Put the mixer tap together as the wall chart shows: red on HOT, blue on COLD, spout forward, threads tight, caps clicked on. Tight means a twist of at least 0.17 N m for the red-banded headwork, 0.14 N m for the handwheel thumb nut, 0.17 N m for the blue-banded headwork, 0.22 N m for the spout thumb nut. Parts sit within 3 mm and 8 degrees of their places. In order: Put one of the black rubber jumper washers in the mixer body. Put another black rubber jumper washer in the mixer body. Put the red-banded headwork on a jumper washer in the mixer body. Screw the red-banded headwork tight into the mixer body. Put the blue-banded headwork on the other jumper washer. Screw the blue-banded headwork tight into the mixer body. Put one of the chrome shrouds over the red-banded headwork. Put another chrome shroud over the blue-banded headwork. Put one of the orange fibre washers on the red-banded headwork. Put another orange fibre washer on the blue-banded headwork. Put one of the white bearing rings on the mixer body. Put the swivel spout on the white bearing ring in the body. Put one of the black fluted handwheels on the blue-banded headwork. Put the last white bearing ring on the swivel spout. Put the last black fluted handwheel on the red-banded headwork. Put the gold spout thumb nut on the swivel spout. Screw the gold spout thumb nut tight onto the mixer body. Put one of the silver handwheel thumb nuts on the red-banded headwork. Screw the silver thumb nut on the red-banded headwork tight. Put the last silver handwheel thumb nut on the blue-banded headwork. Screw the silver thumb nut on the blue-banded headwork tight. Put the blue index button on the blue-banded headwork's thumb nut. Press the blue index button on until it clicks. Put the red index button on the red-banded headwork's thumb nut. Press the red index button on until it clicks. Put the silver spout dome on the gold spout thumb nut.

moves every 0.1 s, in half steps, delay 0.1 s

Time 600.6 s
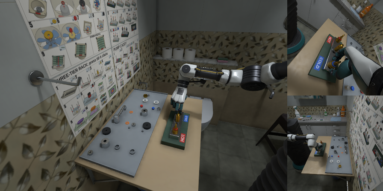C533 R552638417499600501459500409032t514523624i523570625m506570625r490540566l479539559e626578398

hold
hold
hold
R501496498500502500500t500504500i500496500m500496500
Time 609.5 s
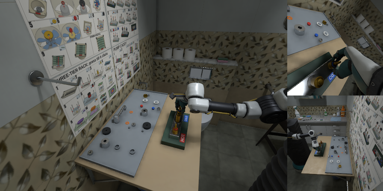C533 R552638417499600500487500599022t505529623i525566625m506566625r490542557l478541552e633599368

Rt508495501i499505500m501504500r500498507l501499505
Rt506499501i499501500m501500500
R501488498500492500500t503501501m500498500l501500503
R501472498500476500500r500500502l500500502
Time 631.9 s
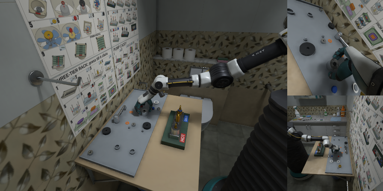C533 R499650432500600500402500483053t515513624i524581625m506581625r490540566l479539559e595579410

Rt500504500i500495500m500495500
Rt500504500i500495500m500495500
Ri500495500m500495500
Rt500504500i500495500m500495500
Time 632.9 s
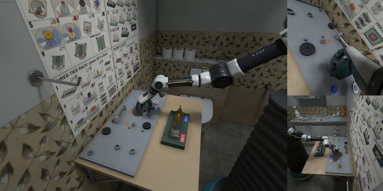C533 R499650432500600500402500483035t515521624i524571625m506570625r490540565l479539559e595579410

Rt501518496i499490498m500491497r500500497
Rl501501498
Rr500500497l500500498
Rl500500498
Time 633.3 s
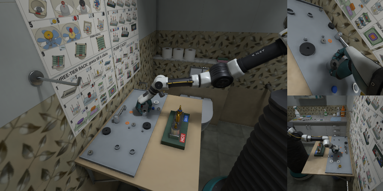C533 R499650432500600500402500483033t515522624i524570625m506570625r490540561l479540555e595579410

R502490497r500501497l500500498
R502482497
R510472497502502501500r500501498l500501498
R521460495502506501500
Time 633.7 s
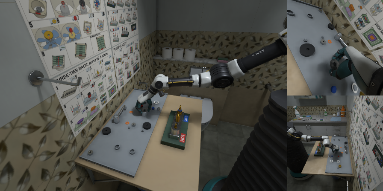C533 R499648431500600500401500483033t515522624i524570625m506570625r490541558l478540553e595579410

R533450492500514500500r500501498l500501498
R547444487500520500500
R560442482500524500500
R571438480498528499500r500502499
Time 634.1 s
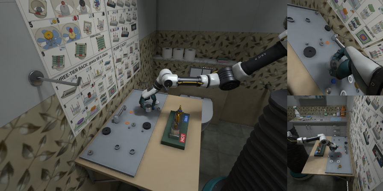C533 R507638429499600501400499494033t515522624i524570625m506570625r490542556l478541551e608586415

R581432477498534499500
R593430474500538500500
R603430471500542500500
R608434470498546499500
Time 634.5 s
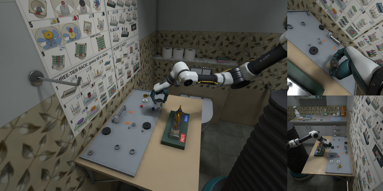C533 R525624425499600501402499520033t515522624i524570625m506570625r490543556l478541551e626590424

R608444470500546497500
R603472471500544497500
R592506472500540497500
R557544482500526497500
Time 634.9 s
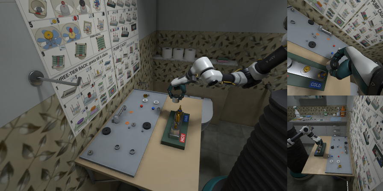C533 R548615419499600500414499551033t515522624i524570625m506570625r490543556l478541551e642592427

R520570492
R502568497
R500550497
R500532497
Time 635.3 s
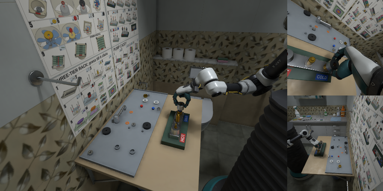C533 R553628417500600500418500557033t515522624i524570625m506570625r490543556l478541551e650598417

R501522498
R501514498
R500510497
hold
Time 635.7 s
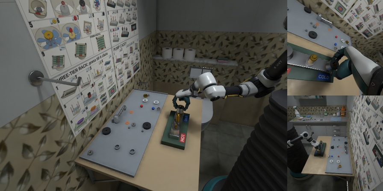C533 R553633417500600500418500557033t515522624i524570625m506570625r490543556l478541551e652599415

hold
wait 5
R497498498
Rt502518496m499492498l500501500
hold
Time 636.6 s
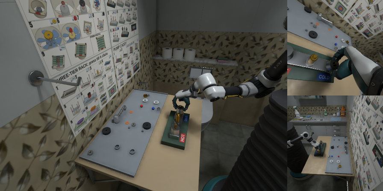C533 R553633417500600500418500557033t515522624i524570625m506570625r490543556l478541551e652599414

hold
R500498500
hold
R501502498
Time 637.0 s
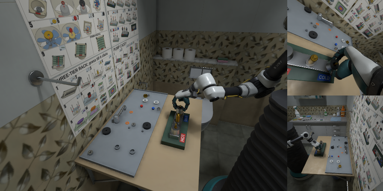C533 R552634417500600500418500557033t515522624i524570625m505569625r490543556l478542551e651599414

R500504497
R500506497
hold
R500502497
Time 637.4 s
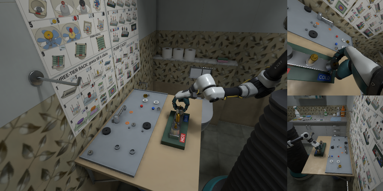C533 R552635417500600500418500557033t515522624i524570625m505569625r490543556l478542551e652599413

R500504497
R501506498
R501508498
hold
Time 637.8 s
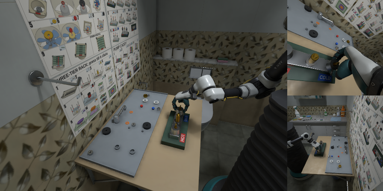C533 R552636417500600500418500557033t515522624i524570625m505569625r490543556l478542551e652599413

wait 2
Rt501514497i499493498m500494498
Rt500505499i500498499m500498499
Rt500499500i500501500m500501500
Rt500497500i500503500m500503500
Rt500495500i500505500m500505500
Rt500494500i500507500m500508500r500498504l501498503
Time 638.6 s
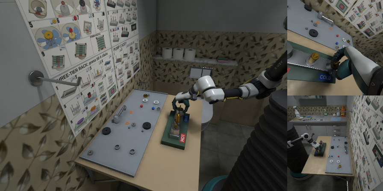C533 R552637417500600500418500557036t515520624i524572625m505571625r490543556l478542551e652599413

R498498499t500496500i500505500m501506500l501497504
Rt500499500m501503500r500498507l500499504
R500496497r500499504l500499502
R500488497i500499500l500500502
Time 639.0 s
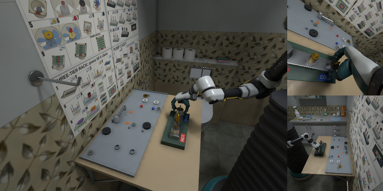C533 R552637417500600500418500557048t515515624i524578625m506578625r490541560l478540554e652599413

R500476497r500500502
R500462497l501500502
R501454498r500500502
R500458500r500500502l500500502
